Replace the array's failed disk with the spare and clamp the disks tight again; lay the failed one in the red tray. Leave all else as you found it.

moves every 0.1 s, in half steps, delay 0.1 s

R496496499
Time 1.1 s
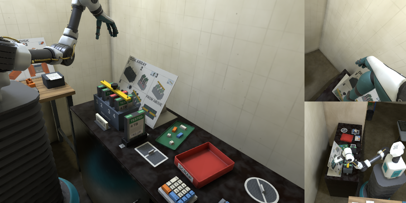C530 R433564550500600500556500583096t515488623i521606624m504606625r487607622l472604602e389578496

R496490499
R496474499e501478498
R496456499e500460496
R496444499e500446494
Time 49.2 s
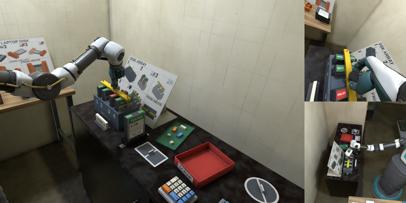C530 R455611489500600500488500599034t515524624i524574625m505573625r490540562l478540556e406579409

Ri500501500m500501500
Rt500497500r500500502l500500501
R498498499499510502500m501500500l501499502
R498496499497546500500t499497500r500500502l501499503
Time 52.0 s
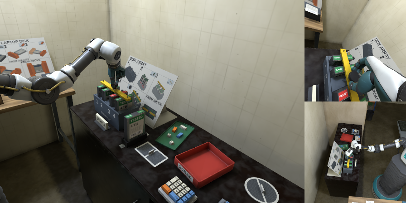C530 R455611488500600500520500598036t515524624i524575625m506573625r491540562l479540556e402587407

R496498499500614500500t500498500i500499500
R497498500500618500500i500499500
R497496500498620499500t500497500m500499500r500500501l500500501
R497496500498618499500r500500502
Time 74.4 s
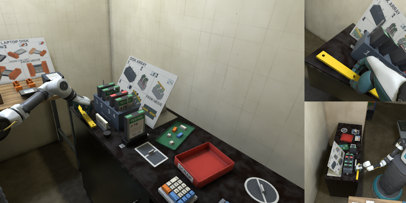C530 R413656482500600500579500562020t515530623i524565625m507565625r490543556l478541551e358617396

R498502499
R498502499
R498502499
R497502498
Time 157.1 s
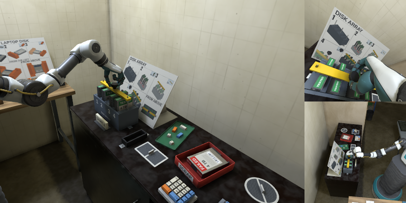C530 R455612489500600501595500531028t516526624i524569625m506570625r490540561l479540555e386587420

R495496496497584500500t500509498i499494499m500493498r500500498
R496496495497566500500t500504499i500498499m500497499r500500501l501500500
R495496494500544500500t500499500i500501500m500501500l500500501
R494496495500524500500t500498500i500503500m500503500
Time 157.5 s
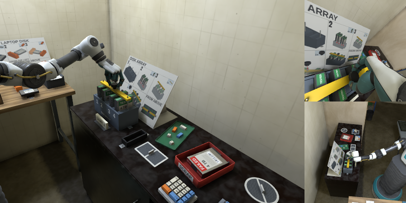C530 R455612489501600500598500480030t516525624i524569625m506570626r490540559l479540553e385574428

Rt500496500i500505500m500505500l500500501
R495496496t500496500
Rm500502500r500500501
Rt500497500r500500502l501499502
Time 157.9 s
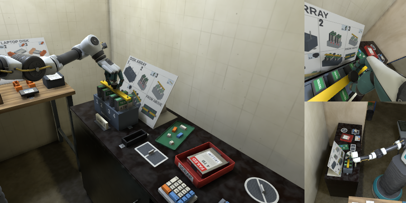C530 R455611489501600500596500473039t516521624i524574625m506575626r490540560l478540555e384571429

R498496499499488502500i499500500r500501503l501499503
R498496499500464500500r500501503l501499503
R498496496500444500500r500500502l500500502
R496496495500434500500r500500502l500500502
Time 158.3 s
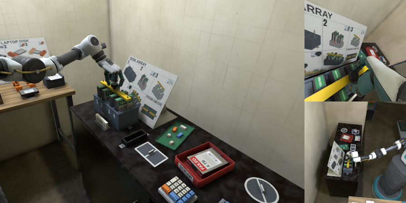C530 R455612489500600500599500489041t515519624i524574625m506575626r490541564l479539558e385579425

R498494496500418500500r500500502
R498496496500400500500
R498496496500388500500
R498496496500386500500
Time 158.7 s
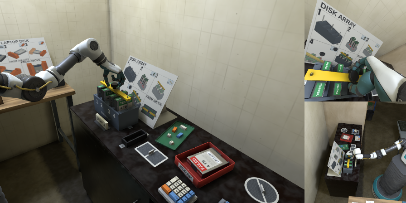C530 R455612489500600499588500547041t515519624i524574625m506575626r490541566l479539559e390591414

R498496499502386501500
R498496499502386501500
R498494499502390501500
R498494499502398501500
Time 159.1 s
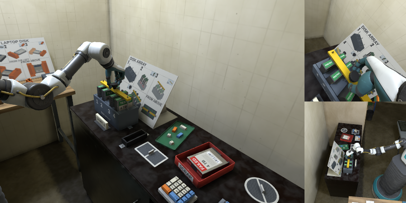C530 R455612489500600499528501596041t515519624i524574625m506575626r490541566l479539559e401587408

R498494499502418501500t500504500i500496500m500494499
R497494498502444501500
R497494498502484501500i500496501m500495500
R497496498500530500500t499503500i500496500m500501500
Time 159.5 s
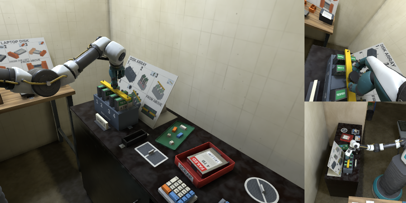C530 R455612489500600500479500598034t516522624i524571625m506571625r490541566l479539559e406575412

R496498495500562500500m500501500
R494496495500582500500t500499501i500498500m500499500
R497496498500596500500t501512497i499492498m500491498r500500499l500500499
R498498499500606500500t503526492i498484496m499484495r500500497l500500497
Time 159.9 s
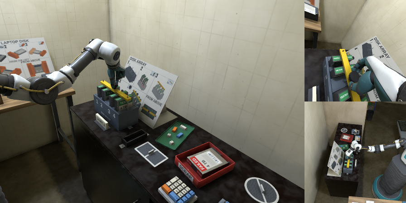C530 R455612489500600500523500597033t515523624i524570626m506572626r490541566l479539559e400588408

R498498499498612499500t503533488i497481494m499481493l501500497
R497496498498616499500t502525492i498485496m499486495r500500497
R498496496498616499500t501518495i498489497m500489496r500500497l501501498
R498496496498610499500t501516495i498490497m500490496l501501498
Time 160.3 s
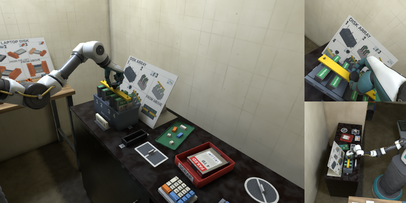C530 R454612489499600500584500554028t515527624i525568625m506570625r490541562l479539556e389590416

R498496496498598499500t501514496i498491498m500491497r500500497l500500498
R496496495498588499500t500510497i498493498m500493498l500500498
R496496495498570499500t500505499i499496499m500497499r500500499l500500499
R496496495498550499500t499500500i501500500m500501500r500500501l500500501
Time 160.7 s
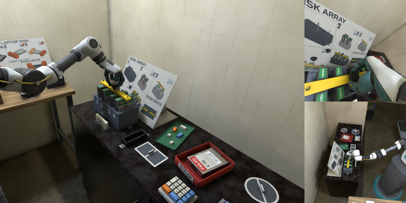C530 R455612490500600501600500492029t516526624i524569625m506570625r490540559l479540554e385577426

R496496495500514500500t500498500i500502500m500502500
R495496494499474502500t500496500i500504500m500504500
R498496493499446502500t500494500i499506500m500505500r500500502l500500502
R498496496500430500500i499505500m500503500l500500503
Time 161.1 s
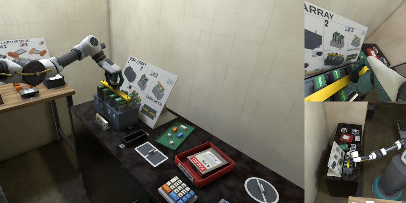C530 R454612489500600500600500490036t516523624i525572626m506574625r491540561l479540555e385580425

R498498496500412500500m500501500r500500502
R497498498500396500500t499499501i499500500m500499500r500500502
R500496497500388500500l500500502
R498494499502384501500t499500500r500500502
